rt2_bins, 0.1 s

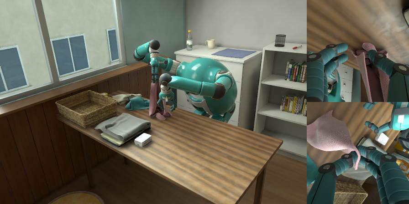R 506 -22 1034, 30 31 -90, 62 65 43, 0, tips 0 -7 146, 12 5 147, -12 5 148. L 537 114 888, -26 -26 -93, 70 -72 0, 37, tips 0 28 146, 12 -27 147, -12 -27 147. Base. Camera 1506 1155 1557, -58 -71 -40, -75 65 -6

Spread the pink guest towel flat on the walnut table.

0 128 128 128 128 128 128 254 128 128 128 128 128 128 128 128 128 129 123 125 121 132 118 179 128 128 128 128 128 128 128 128 128 128 128 128
